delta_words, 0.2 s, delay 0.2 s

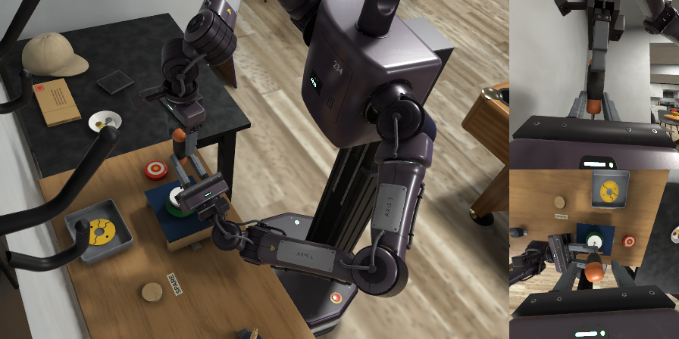R -79 729 691, 0 100 0, -63 0 77, 64. L -78 782 688, -55 -48 68, 78 0 63, 29. Base. Camera 1047, 9 76 64, 99 -12 0

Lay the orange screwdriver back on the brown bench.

R up 52 away 5 tipaway 0 L right 6 down 6 near 12 tipnear 2 ccw 4 tipright 6 close 29 B500500500
